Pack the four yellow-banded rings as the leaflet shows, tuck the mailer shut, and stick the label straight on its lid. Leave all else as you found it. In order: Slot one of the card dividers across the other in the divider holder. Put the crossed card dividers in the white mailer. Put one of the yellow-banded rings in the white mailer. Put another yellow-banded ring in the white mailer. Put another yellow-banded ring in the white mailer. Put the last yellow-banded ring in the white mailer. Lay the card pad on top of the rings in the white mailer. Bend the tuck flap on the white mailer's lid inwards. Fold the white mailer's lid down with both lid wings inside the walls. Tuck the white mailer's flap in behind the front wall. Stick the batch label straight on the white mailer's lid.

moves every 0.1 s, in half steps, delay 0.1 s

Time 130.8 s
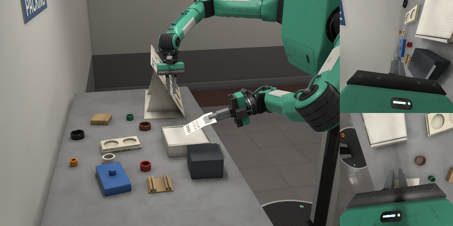C523 R498638625502599483401500485013e543556712 L530634546404528490528596503000e590591463

L458510590500496496500e432534589
L467524591502496496500e441536592
L477536589502496496500
L486544584502496496500
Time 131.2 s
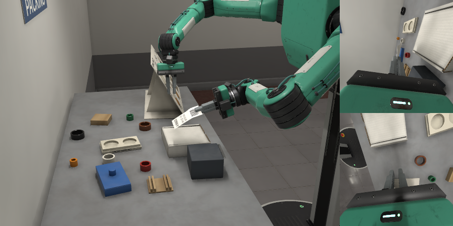C523 R498638626502599483401500485013e543556712 L520636565406531487531595504000e576598481

L498546569502496496500
L504540548500498496500
L505522524e493512529
L505508507e495500511
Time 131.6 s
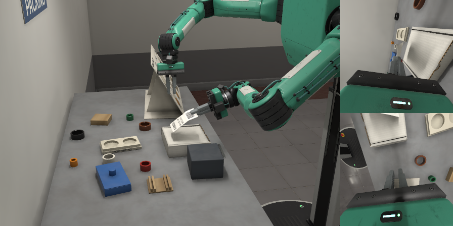C523 R498638626502598483401500485013e543556712 L518645580407534485533594506000e571607497

L504498500502500500500
hold
R503498494 L502500498
R505508473 L504518502
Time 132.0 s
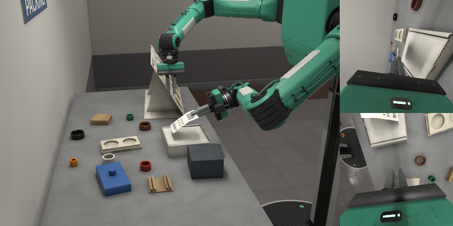C523 R498638626502599483401500485013e543556712 L519646581407535485534594506000e571607499

R507520445 L506534503
R510532416 L506538501
R510538398500498502500e461526410 L506534499
R513540392e464526406 L508532499
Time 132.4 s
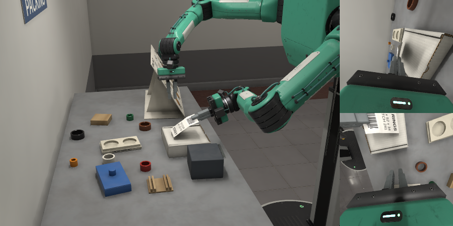C523 R499642615503598483401500485013e538559703 L519652582407534485534594506000e572610500

R513540392e470530403 L512532501
R513542394500500500500e476534400 L514532500
R511540394e482534397 L512528503
R511534408e489532413 L508520501
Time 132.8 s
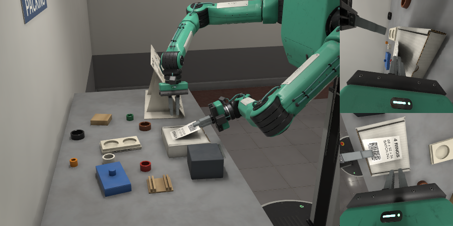C523 R501652592503599483401500484013e532565683 L521659582407534485534594506000e574614501

R510528430e496528432 L506512499
R506534463e499524456 L504506502
R503542490e501526476
R502538502e503526490
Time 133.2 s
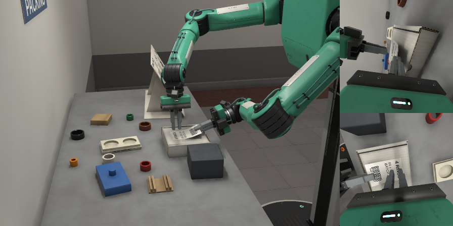C523 R503659577503599483401500484013e530570668 L522663582407534485534594506000e575615502

R502524502e503522494
R502512502
hold
hold
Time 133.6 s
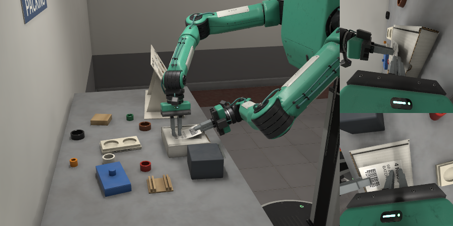C523 R503665577502599483401500484013e530574667 L522663582407534485534594506000e575615502

R502506502 L498492500500500500514
R502508502 L496486498500500500522
L496484498
L502490500
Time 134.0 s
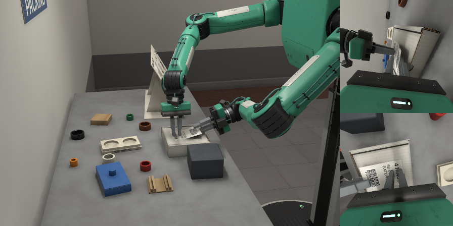C523 R503665577502598483401499484013e530574667 L521661582407535485534594506022e574615502

L512494503e496494500
L525496503
L533496506
R502506502 L539494505
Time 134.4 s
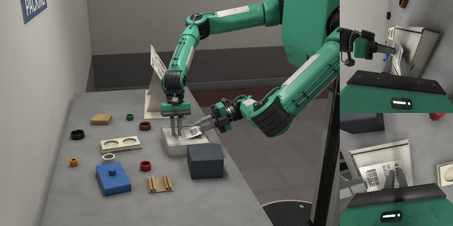C523 R503665577502598483401499484013e530574667 L524660582407534485534594506022e574614502

R506492501 L545488507
R514480502 L542478501
R539478507 L530468466502500496500e505480459
R560492513 L515460426503500490500e510454418
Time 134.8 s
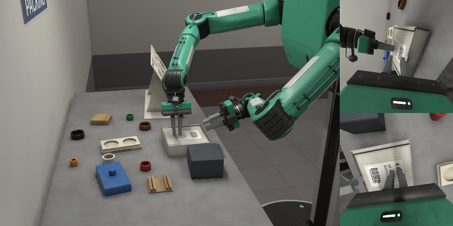C523 R504663577503599483401500484013e530573668 L532658583407535485534594506022e576616502

R547512508 L506458403502500486500e522442397
R522524501 L508458400502500484524e532440395
R506520499 L512460402502500480500e540436398
R502506502 L519460405503500477540e549432401
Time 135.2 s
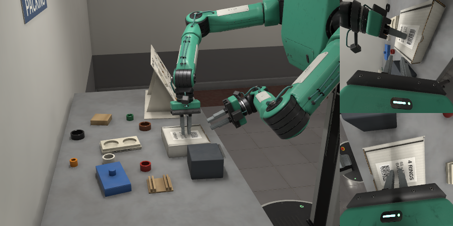C523 R512665578502599483401499484013e530573671 L534649565411544486543590507026e580606482

R506492503 L531464410503500475540e559432404
R513480505 L540468413503500475524e566434411
R537480508 L540472427504500479500e566442426
R558492511 L531478444503500488500e554454447
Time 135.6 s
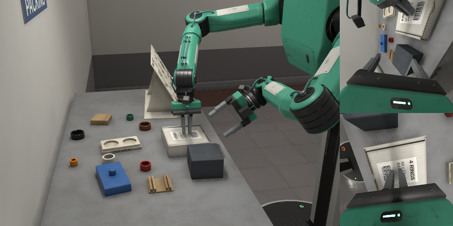C523 R513664579502599483401500484013e530572672 L540642545420559488559580509090e592591462

R545512509 L516488470501498494500
R521526506
R506522503
L500498502
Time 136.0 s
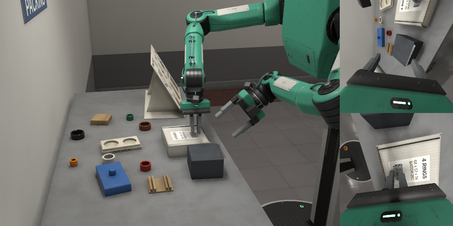C523 R522665580502599483401499484013e531573673 L544639537424564488563577511090e600585454

hold
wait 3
L500500502
hold
L500500502
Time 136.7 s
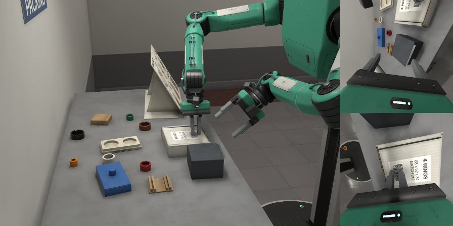C523 R522665580502599483401499484013e531573673 L544639537424564488563577511090e599585454

hold
L500498502
hold
R502494502
R502474502
R498456531500500500504e500468530
R494454581e510462579
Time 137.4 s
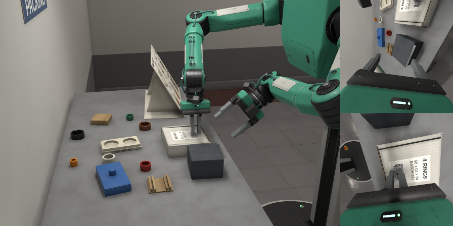C523 R522664580502599483401500484013e531572674 L544640537424564488564576511090e599585454

R490458618500500500540e522466612
R490462630500500498540e530466615
R488464630500500498540e540470616
R487462626500500500533e548472613
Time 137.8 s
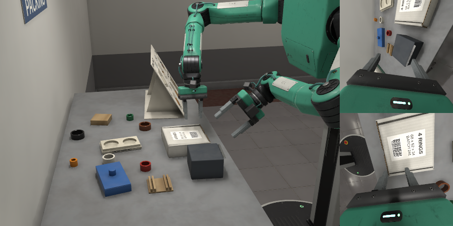C523 R520655601502599483401499484057e535563694 L544639537424564488563577511090e599585454

R490466614500500500500e550478601
R493472595e543482575
R494480563
R497492529
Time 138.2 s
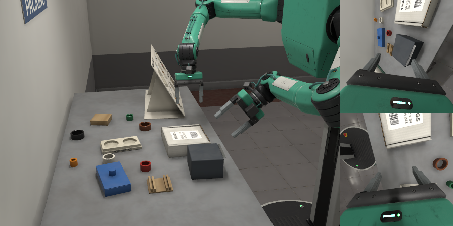C523 R517648625502598483401499484090e545558716 L544639537424564488563577511090e599585454

hold
hold
hold
hold
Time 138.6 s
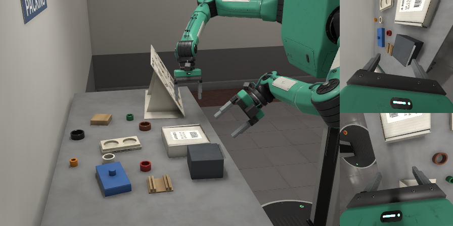C523 R516647629502599483401500484090e547557719 L544639537424564488563577511090e599585454

hold
hold
R502498500
hold
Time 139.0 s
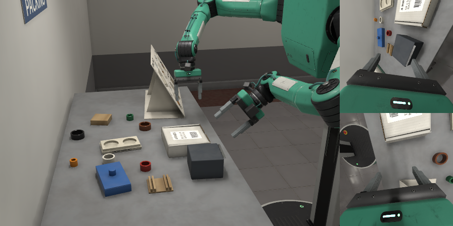C523 R517647629502599483401500484090e547557719 L544639537424564488563577511090e599585454

hold
hold
hold
hold
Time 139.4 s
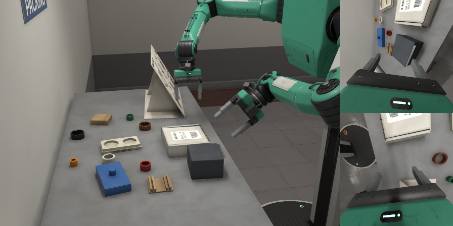C523 R517647629502599483401500484090e547557719 L544639537424564488563577511090e599585454

done
